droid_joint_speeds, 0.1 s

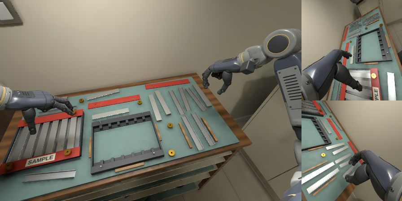R joints 55 69 -47 91 76 -95 -16, 516 -277 1086, 0 0 -100, 78 62 0, 38, tips 15 19 124, 24 70 126, 7 74 125, -10 40 66, -21 39 60. L joints 77 72 -61 104 97 -89 -28, 422 291 1063, 0 0 -100, -61 79 0, 96, tips 15 12 123, 23 -106 124, 6 -106 125, -10 -40 66, -21 -39 60. Torso joints 594. Base. Camera 113 -6 1456, 69 -5 -72, -8 -100 0

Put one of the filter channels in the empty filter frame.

[0.00, -0.37, -0.15, -0.28, 0.34, -0.16, -1.46, 0.80, 0.000, 0.033, 0.000, 0.001, -0.010, 0.001, 0.002, -0.040, 0.000, 0.000, 0.000, 0.000, 0.000, 0.000, 0.000, 0.00, 0.00, 0.00, 0.00, 0.00, 0.00, 0.00, 0.00, 0.000, 0.000, 0.000, 0.000, 0.000, 0.000, 0.000, 0.000, 0.000, 0.000, 0.000, 0.000, 0.000, 0.000, 0.000, 0.001, 0.000, 0.000, 0.00]
